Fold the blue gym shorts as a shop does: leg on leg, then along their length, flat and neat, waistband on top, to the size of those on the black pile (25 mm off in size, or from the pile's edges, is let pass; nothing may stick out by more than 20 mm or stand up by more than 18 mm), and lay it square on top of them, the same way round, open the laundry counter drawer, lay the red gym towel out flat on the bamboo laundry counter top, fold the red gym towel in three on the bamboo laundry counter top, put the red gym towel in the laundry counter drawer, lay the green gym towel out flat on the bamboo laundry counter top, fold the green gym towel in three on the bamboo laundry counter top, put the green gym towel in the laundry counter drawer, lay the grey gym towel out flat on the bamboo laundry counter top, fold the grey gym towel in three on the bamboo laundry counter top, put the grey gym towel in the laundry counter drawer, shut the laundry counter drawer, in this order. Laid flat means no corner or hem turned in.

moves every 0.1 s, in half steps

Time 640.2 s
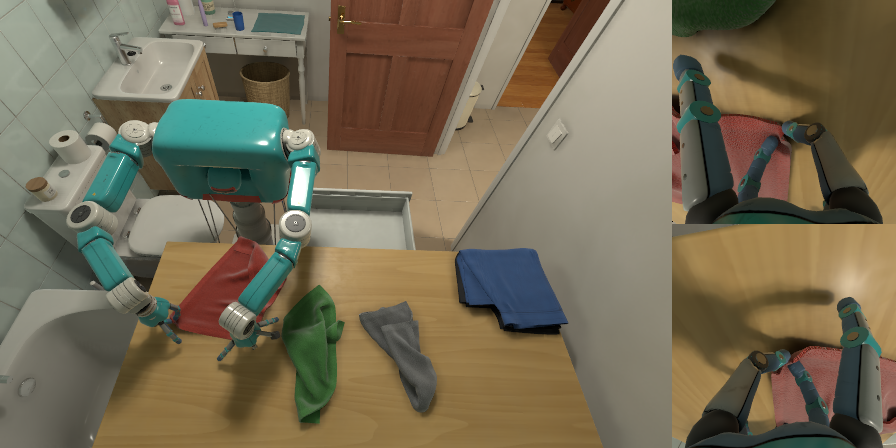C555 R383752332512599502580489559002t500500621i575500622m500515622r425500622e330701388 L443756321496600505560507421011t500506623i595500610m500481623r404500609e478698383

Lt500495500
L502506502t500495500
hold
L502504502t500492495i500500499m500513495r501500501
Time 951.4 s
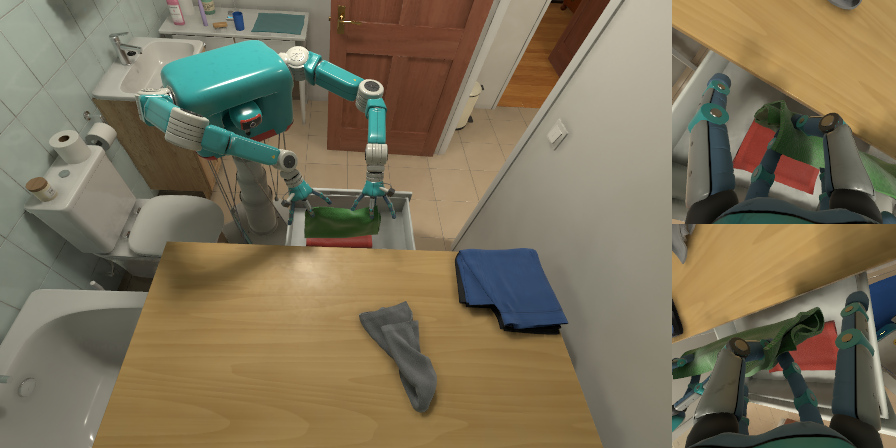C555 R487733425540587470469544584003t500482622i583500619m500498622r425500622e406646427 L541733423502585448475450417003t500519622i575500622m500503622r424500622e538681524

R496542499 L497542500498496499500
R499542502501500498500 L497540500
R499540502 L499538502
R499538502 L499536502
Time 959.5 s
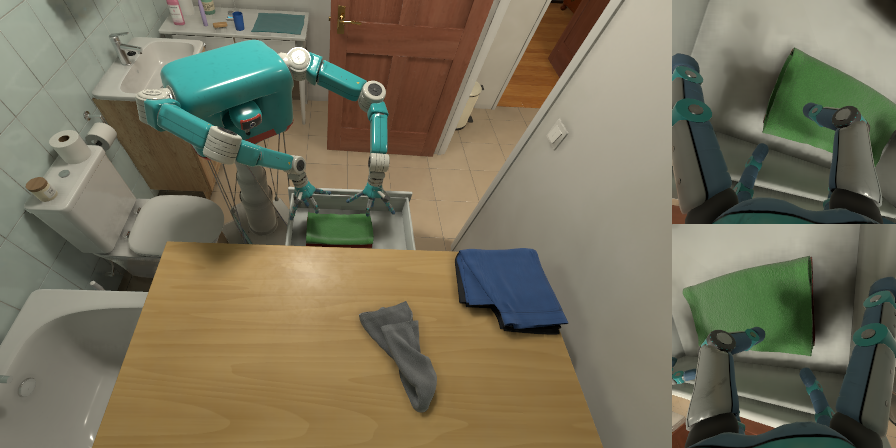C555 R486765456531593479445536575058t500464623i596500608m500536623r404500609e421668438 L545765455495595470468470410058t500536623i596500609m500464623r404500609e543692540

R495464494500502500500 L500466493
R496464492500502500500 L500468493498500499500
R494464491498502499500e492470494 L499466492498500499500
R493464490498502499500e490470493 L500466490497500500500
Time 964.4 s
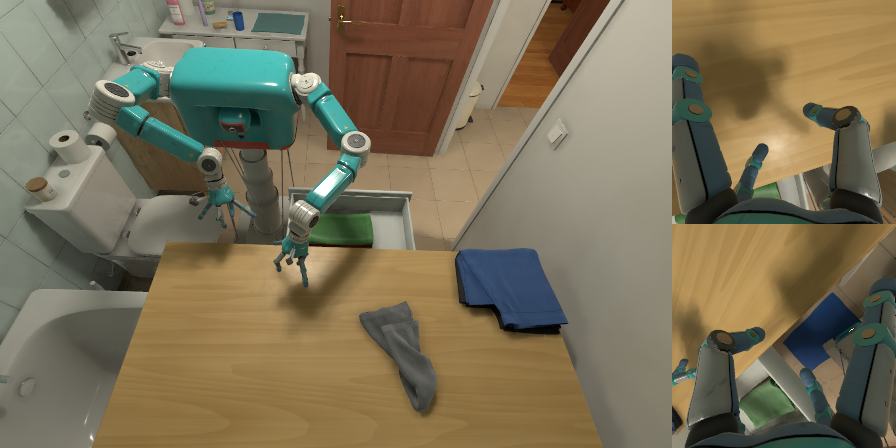C555 R416732414512591461508538592058t500464623i596500608m500536623r404500609e350643448 L471737374475593473422464449058t500536623i596500609m500464623r404500609e522681450

hold
hold
hold
hold
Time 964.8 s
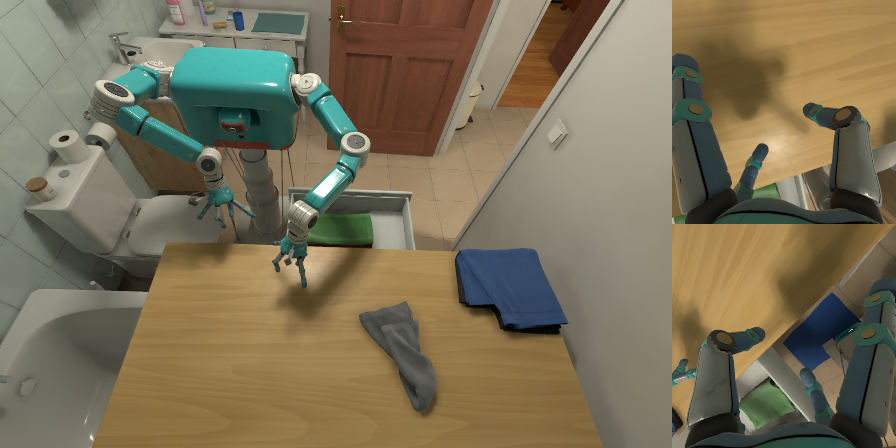C555 R416732414512591461508538592058t500464623i596500608m500536623r404500609e349643448 L470737373475593473421464450058t500536623i596500609m500464623r404500609e522681449

hold
B502500499
B512500497
B528500492
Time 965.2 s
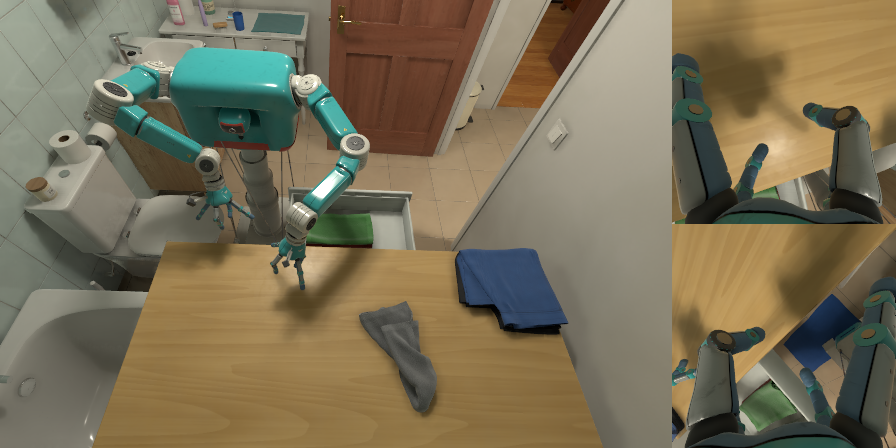C555 R413731412511591461511538592058t500464623i596500608m500536623r404500609e348644447 L465736369474593473420463452058t500536623i596500609m500464623r404500609e521681446

B541500493
B547502501
B546502496
B538502493
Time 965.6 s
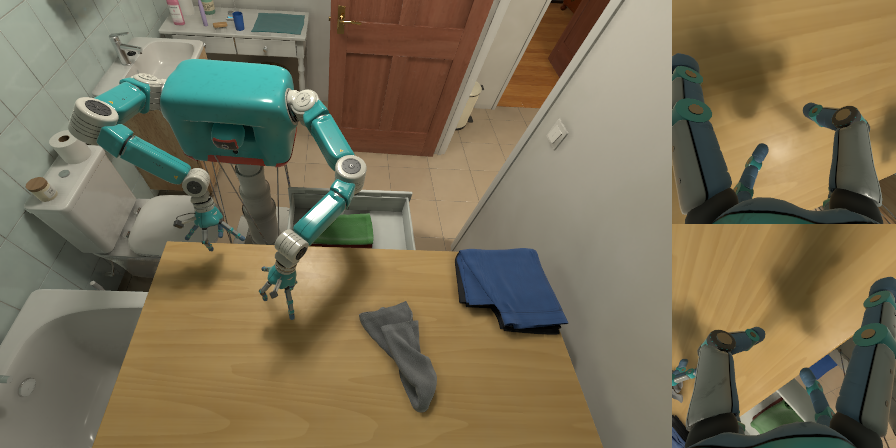C555 R410732391510592461512538592058t500464623i596500608m500536623r404500609e345644430 L462737347474593474419464453058t500536623i596500609m500464623r404500609e517681424

B525501493
B513501497
B515501502
B529501507
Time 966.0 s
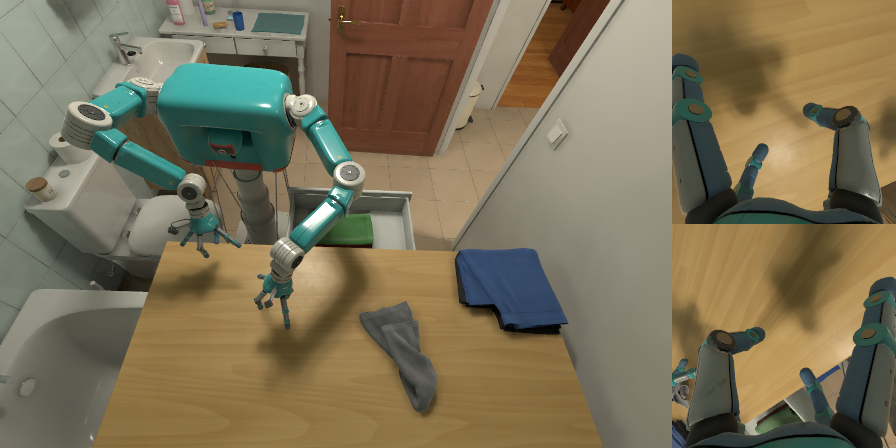C555 R409731384510591460513539591058t500464623i596500608m500536623r404500609e344643422 L460735341474593474419464454058t500536623i596500609m500464623r404500609e516681414

B541501512
B546502516
B546502517
B538503509
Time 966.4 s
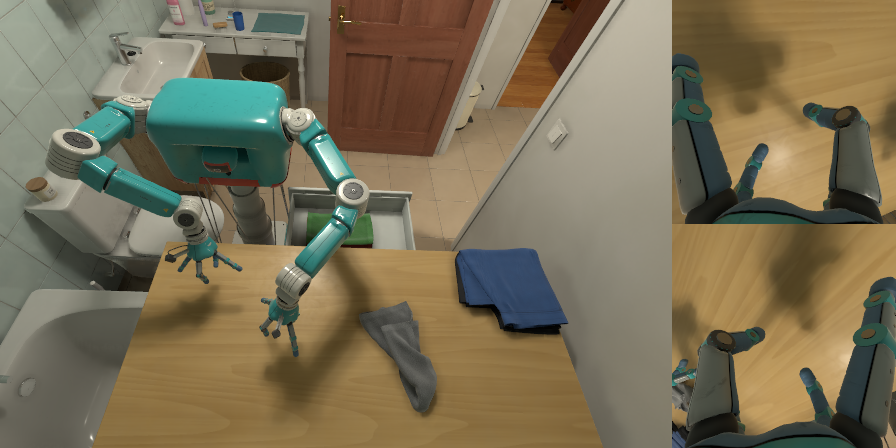C555 R413732363512592462508538592058t500464623i596500608m500536623r404500609e346644399 L467737322475593473422464449058t500536623i596500609m500464623r404500609e518681400

B525503500
hold
hold
hold
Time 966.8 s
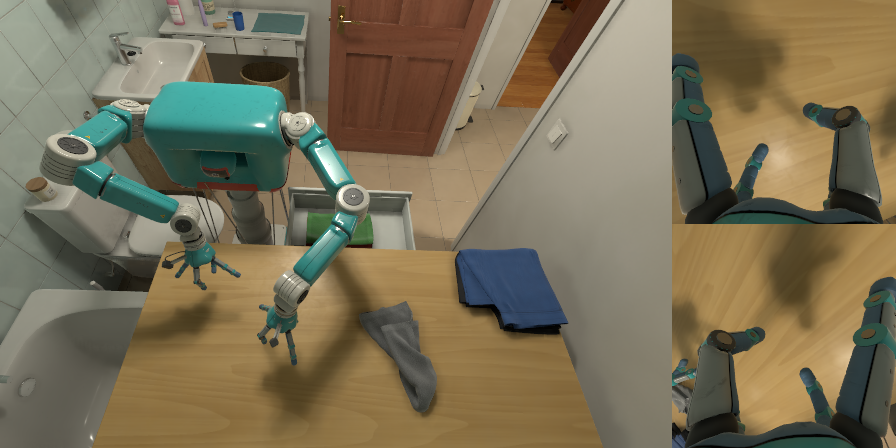C555 R412732359512591461508538592058t500464623i596500608m500536623r404500609e346643393 L466736318475593473421464450058t500536623i596500609m500464623r404500609e518681394

hold
hold
hold
hold
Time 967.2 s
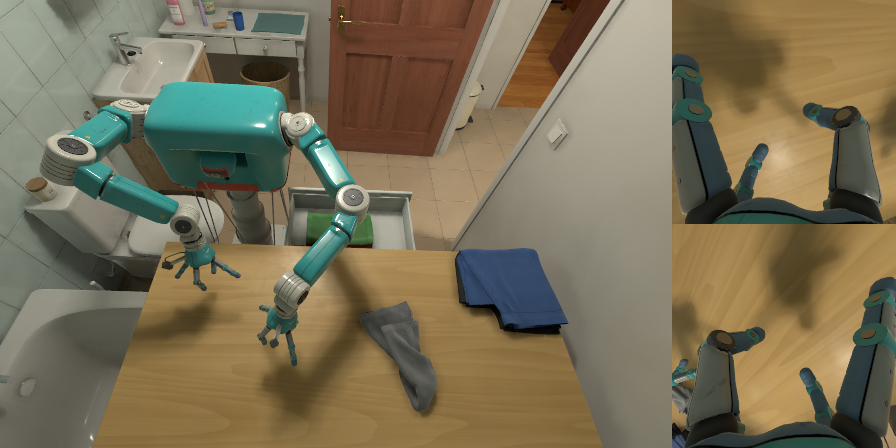C555 R412732359512591461509538592058t500464623i596500608m500536623r404500609e346644393 L466737318475593473421464450058t500536623i596500609m500464623r404500609e518681394

hold
hold
R490496502500506496500t500502500m500498500 L516494506502494498500t500497500m500503500 B500500500
R478492505498514492500t500505500m500495500 L532488513502490498500t500496499m500506499
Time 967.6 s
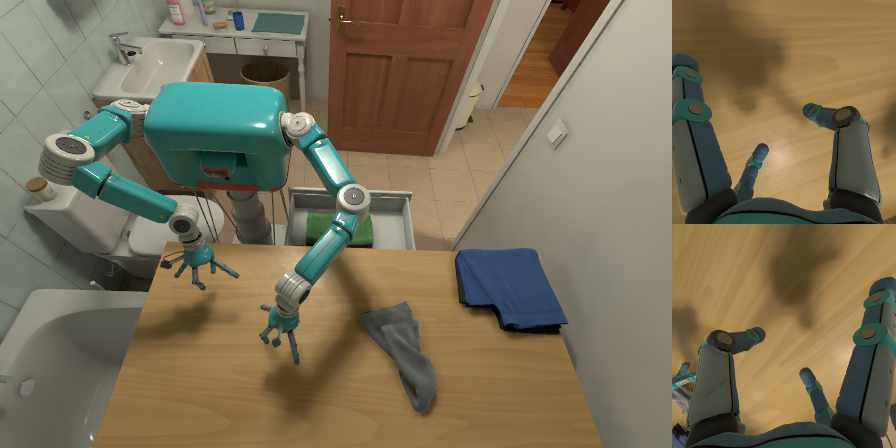C555 R411732359513591461512538592057t500465623i596500608m500535623r404500609e345643393 L468736318476593473423465447056t500535623i596500609m500465623r404500609e519680394

R472490505498518492500 L542486517502488498500t500488497i498500502m500517495r502500502
R472490505498518492500t500505500m500495500 L544490517502486498500t500495499i500500501m500507499r501500500
R470492505498520490500t500504500m500495500 L546490517504484496500t500502501i501500500m500497501r500500499
R468492505498520488500t500503499i499500501m500495499 L548488517504484496500
